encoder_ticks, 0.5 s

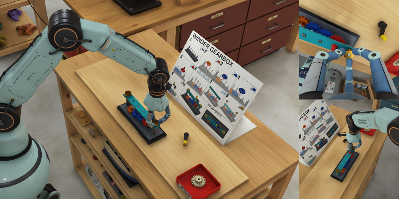R joints 32 29 94 6 51 68, 438 -272 107, 0 1 -100, -23 -97 -1, 22, tips 0 -19 146, 16 8 145, -17 10 146. Torso joints 279. Base. Camera -288 -1023 1222, 49 53 -69, 75 -66 2
2407,2374,3119,2112,2630,2825,22,0,-19,146,16,8,145,-17,10,146,279,0,0,2048

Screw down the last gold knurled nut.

2406,2375,3119,2111,2630,3319,6,0,-10,141,5,4,139,-3,2,139,279,0,0,2048
